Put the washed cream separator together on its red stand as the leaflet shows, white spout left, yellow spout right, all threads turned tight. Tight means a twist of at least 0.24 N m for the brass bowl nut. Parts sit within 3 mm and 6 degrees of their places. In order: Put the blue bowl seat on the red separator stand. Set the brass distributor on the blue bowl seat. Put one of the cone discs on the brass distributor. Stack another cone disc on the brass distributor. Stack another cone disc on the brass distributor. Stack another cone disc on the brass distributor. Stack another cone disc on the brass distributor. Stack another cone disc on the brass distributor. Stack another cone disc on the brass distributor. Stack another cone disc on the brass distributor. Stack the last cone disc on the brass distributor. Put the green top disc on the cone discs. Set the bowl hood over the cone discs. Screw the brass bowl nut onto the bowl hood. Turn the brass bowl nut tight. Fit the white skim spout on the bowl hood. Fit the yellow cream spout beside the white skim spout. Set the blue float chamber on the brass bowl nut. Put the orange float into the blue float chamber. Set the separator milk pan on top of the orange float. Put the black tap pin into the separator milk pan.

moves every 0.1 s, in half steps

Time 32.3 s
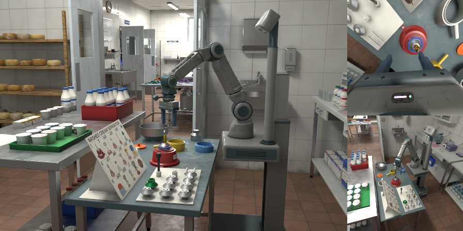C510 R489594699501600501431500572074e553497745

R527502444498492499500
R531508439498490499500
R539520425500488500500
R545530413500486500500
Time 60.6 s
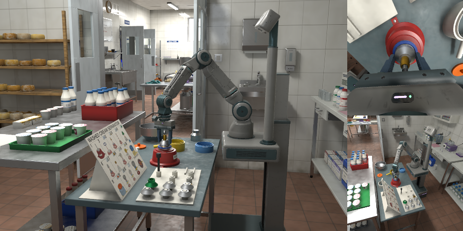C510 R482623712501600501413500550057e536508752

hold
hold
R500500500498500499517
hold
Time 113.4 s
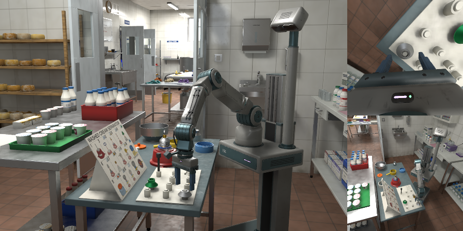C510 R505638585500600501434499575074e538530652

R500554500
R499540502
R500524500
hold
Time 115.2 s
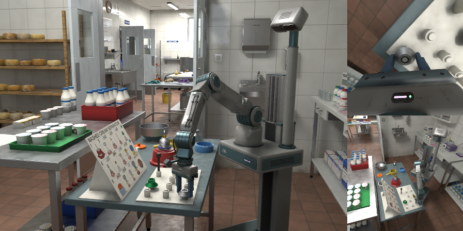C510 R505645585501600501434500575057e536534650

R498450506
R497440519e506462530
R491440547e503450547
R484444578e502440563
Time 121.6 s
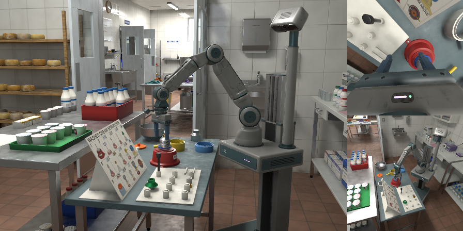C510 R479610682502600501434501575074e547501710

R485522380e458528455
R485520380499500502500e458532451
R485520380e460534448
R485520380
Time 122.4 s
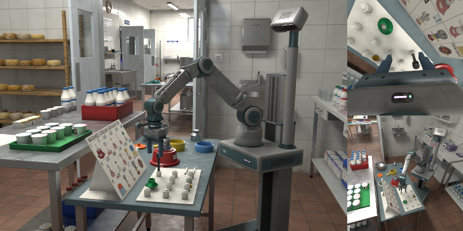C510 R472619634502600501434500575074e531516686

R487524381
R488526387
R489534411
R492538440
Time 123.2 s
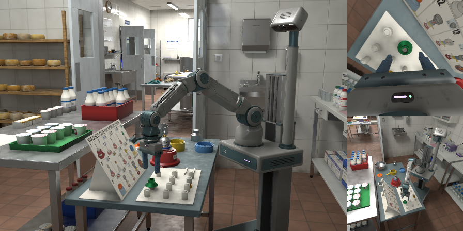C510 R469628612501600501434500575074e525532669

R500500500
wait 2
R500520500500500500478
R500540500
R500558500
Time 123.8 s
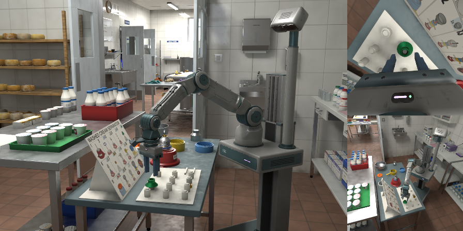C510 R469633612501600501434500575052e524534668

R500554500
R501540498
R501522498
R500508500
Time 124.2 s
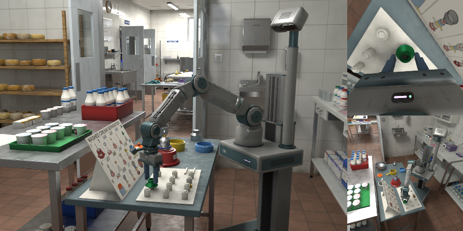C510 R469641612501600501434500575052e523538667

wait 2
R500500500
hold
R500500500500500500474
hold
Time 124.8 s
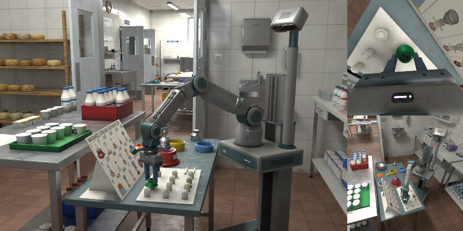C510 R469641612501600501434500575046e523538667

hold
hold
hold
R500500500500500500493
R500500500500500500504
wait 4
R500480500e502490508
R501456503e506478513
R501424510e516458523
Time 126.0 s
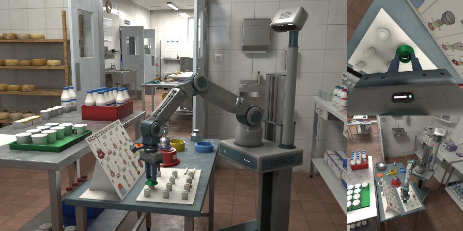C510 R469637612501600501434500575030e523536668

R503406524e524444530
R504402548e527432546
R509414573e528428559
R511432593e532430569
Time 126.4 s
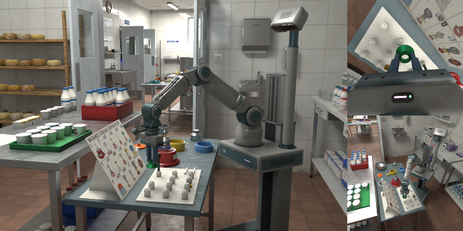C510 R470619620500600501434500575030e528523676

R512444601e535436571
R514456607e535442571
R513464611
R514470614
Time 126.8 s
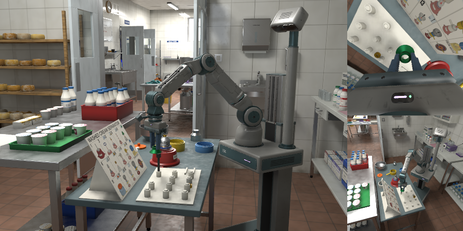C510 R473610638501600500434500575030e535511690

R512470613
R514470614
R514470614
R514470614
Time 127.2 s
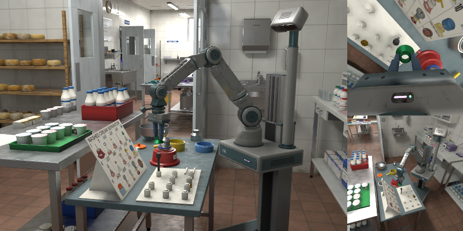C510 R476603664501600500434501575030e544503702

R513470611
R513470611
R514472614
R514472614
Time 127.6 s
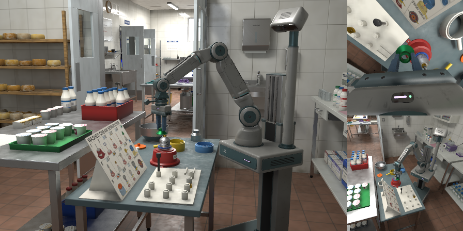C510 R479598683501600500434501575030e554497710

R512478613
R511492603
R511510589
R508526560
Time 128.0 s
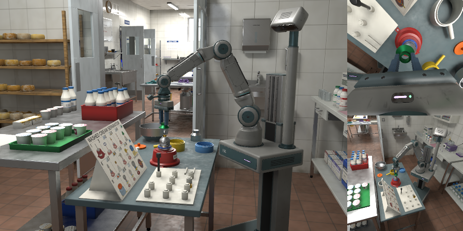C510 R482595705501600500434501575030e559495715

R503536535
R500532514e488508514
R499520504e491506511
hold
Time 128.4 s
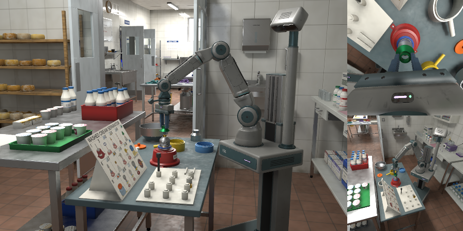C510 R483601712501600500434501575030e558496718

hold
hold
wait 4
R500518500
R500534500
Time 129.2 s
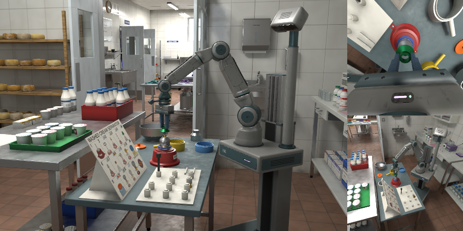C510 R483602712501600500434501575030e557496718

R500542500
R500536500
R501530498
R500524500
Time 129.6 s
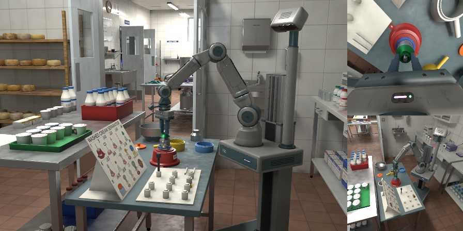C510 R483609712501600500434501575030e553498719

R500518500
R500512500
hold
R500502500
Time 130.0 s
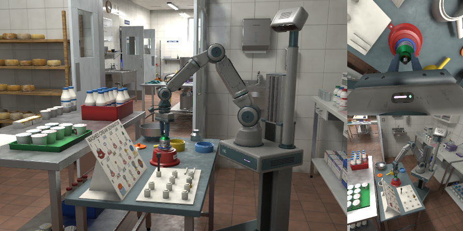C510 R483613712501600500434501575030e552499719

hold
hold
R500502500500500500522
hold
hold
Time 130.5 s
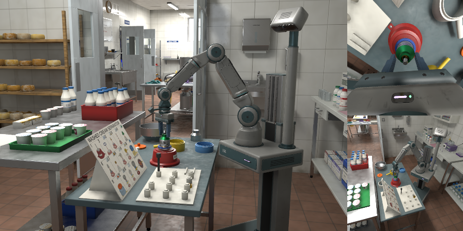C510 R483613712501600500434501575052e552499719

hold
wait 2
R500482500500500500514
R501464503
R508456517
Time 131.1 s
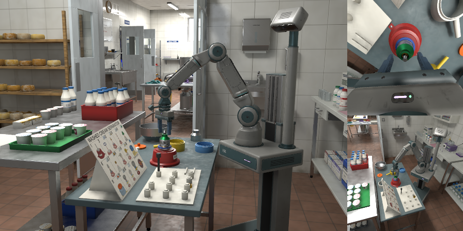C510 R483608712501600500434500575066e553498719

R516464537
R527478568500502500500
R536492591
R542504604500504500500
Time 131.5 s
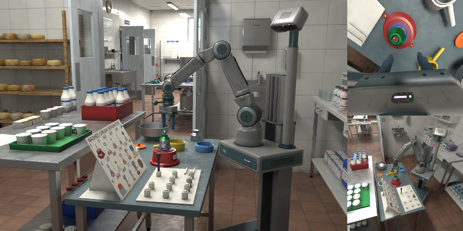C510 R489605726501600500435501576066e560495721

R543512605
R544512608500504500500
R545512606
R545512606500504500500
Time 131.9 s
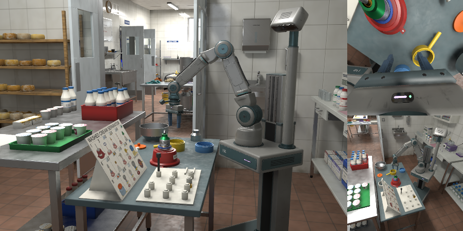C510 R498607747500600500436501577066e565494727

R543514605501504498500
R542514607501504498500e516508541
R542512607502504501500e515508543
R545512606502504501500e515510543
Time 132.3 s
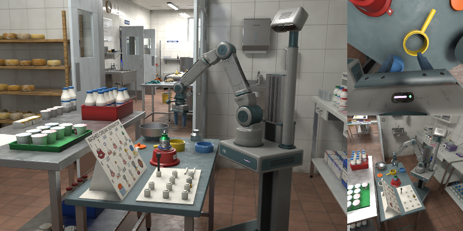C510 R507610768500600500439501579066e568496735

R545512606500504500500
R542512607500504500500
R542512607500504500500
R543512605
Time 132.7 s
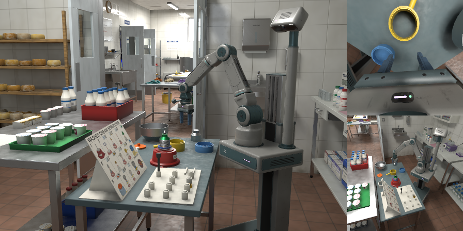C510 R516612789501600499441501580066e571499744

R543512605501504498500
R544512608
R544512608502504501500
R543514605502504501500
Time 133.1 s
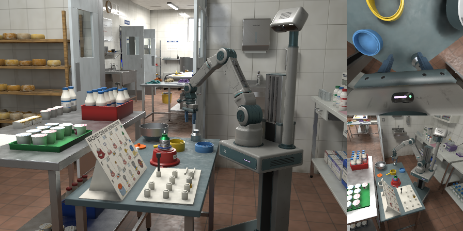C510 R525614808501600499442501582066e572504754

R543514605
R542516604500502500500
R539520597500502500500
R531528573
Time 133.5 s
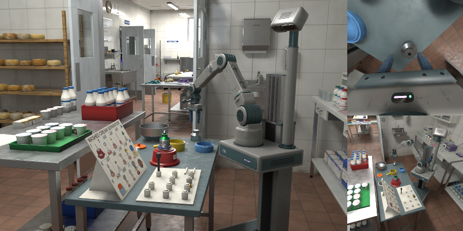C510 R534619830501600499444501583066e574511765

R520534546
R507528522
R502516508
R500506500
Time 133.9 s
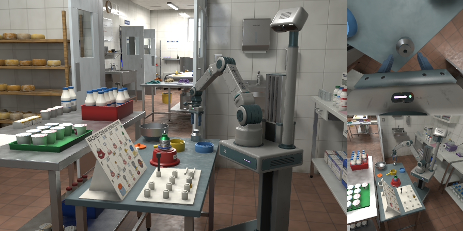C510 R536623834501600500444501583066e574516770

hold
hold
hold
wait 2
R500522500
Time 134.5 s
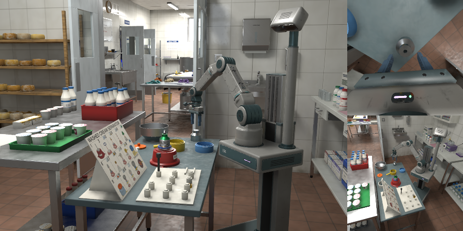C510 R536624834501600500444501583066e574516770

R500542500
R500560500
R500556500
R500542500
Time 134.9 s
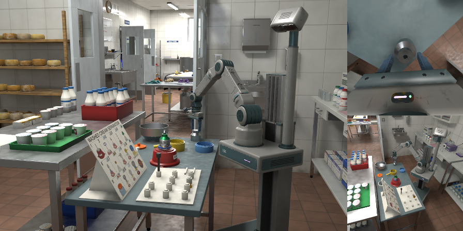C510 R536635834501600500444501583066e573521774

R500522500
R500508500
hold
hold
hold
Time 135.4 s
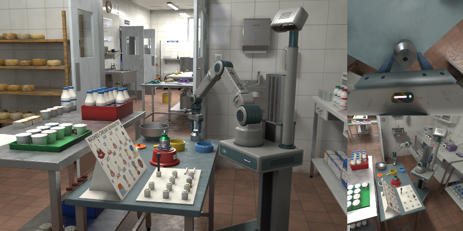C510 R536636834501600500444501583066e572522775

R500500500500502500470
hold
hold
hold
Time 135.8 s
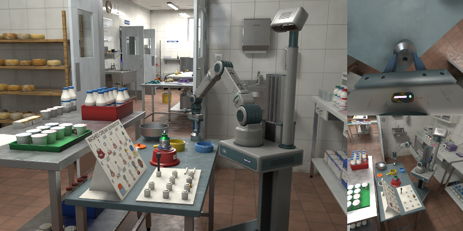C510 R536636834501600500445501583043e572522775

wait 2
R501480498500500500490
R497460493
R490442475
R480438451
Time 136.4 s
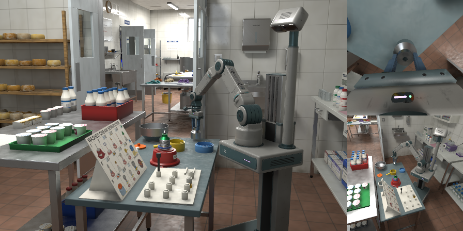C510 R536630833501600500445501583043e573518772

R468440424e503446445
R462446408
R460454400
R459456399
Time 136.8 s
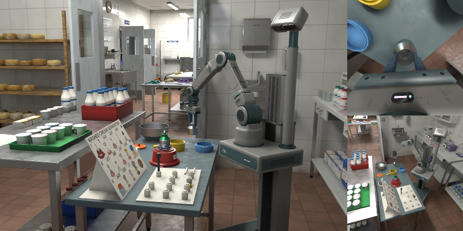C510 R528619816501600500445500583043e572508760

R459458399
R459458399
R459458399
R458456400
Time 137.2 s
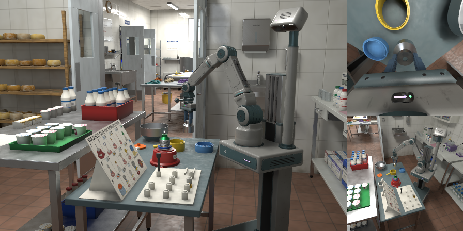C510 R520611796501600500445500583043e572500747

R459456399
R459458399
R459458399
R458458400
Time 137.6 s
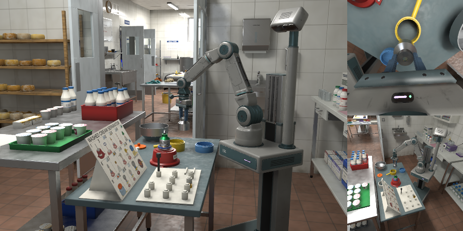C510 R511602776501600500445500583043e572494735

R458456400
R459458399
R459458399
R459458399
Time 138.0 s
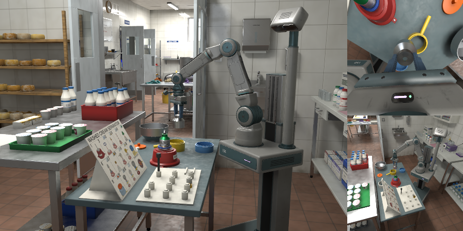C510 R502594756501600500445500583043e573492725

R458458400
R459458399
R459458399
R459462399
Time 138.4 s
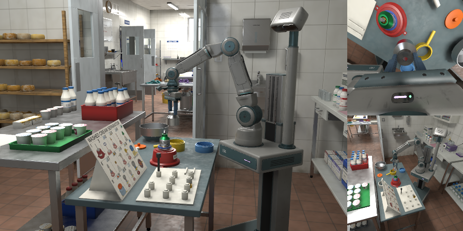C510 R493586736501600500445500583043e572491719

R457470398
R458486400
R465510415e465512499
R473532435
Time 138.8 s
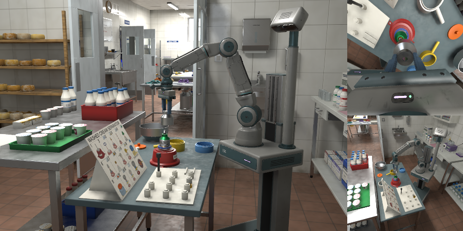C510 R486582719501600500445500583043e567492716

R484544463
R492546480
R499534494
R500520500
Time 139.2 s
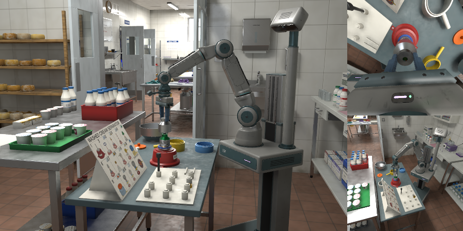C510 R482591712501600500445500583043e562494717

hold
R500502500
hold
hold
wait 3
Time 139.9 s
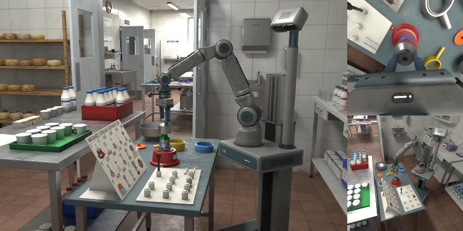C510 R483592712501600500445500583043e562494717

R500514500
R498532499
R500548500
R500552500
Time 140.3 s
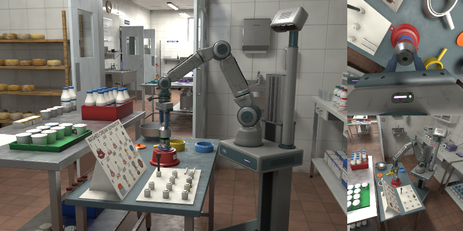C510 R482599712501600500445501583043e559495718

R502544501
R500534500
R500526500
R500524500
